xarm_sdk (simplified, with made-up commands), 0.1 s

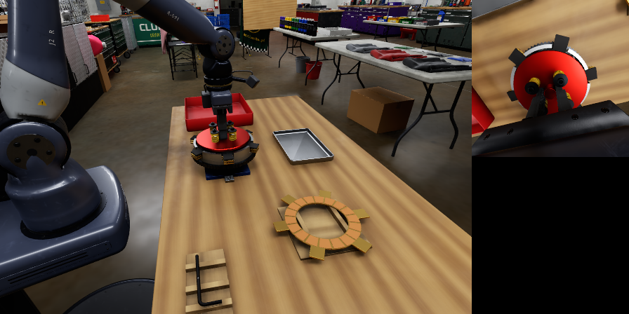R 457 39 923, 1 0 -100, -30 -95 0, 23. Base. Camera 199 -564 1228, 38 77 -51, 89 -46 -4
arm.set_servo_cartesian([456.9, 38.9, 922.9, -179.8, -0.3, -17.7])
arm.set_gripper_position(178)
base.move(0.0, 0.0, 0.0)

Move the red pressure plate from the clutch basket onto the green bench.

arm.set_servo_cartesian([457.1, 38.5, 925.3, -179.8, -0.3, -17.7])
arm.set_gripper_position(0)
base.move(0.1, 0.1, 0.0)
